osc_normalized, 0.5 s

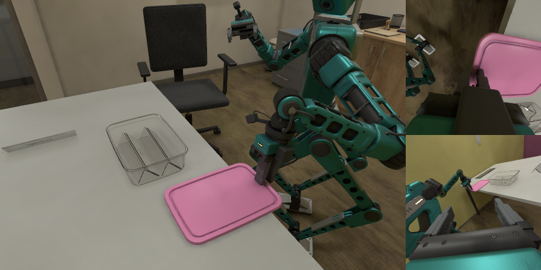R 363 -55 220, -18 97 -15, 97 16 -18, 94. L 175 537 16, 13 13 -98, 69 70 18, 20. Camera 162 1083 498, 26 -79 -55, -95 -31 -1

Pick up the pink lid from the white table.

[0.000, 0.000, 0.000, 0.000, 0.000, 0.000, -1.00, -0.040, 0.026, 0.130, 0.061, -0.107, -0.038, 0.36]
